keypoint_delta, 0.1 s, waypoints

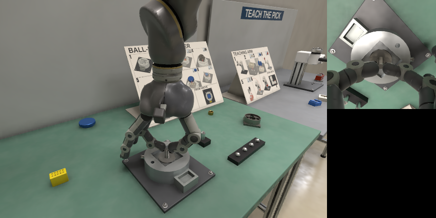R 8 274 354, 0 100 0, -98 0 21, 5, tips 0 -16 159, 30 95 176, 0 12 161, -30 95 176. Base. Camera 337, 0 43 91, 100 -1 0

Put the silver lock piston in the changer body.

R500506500495500501504500499t500509494i500501499m500485491r500500500
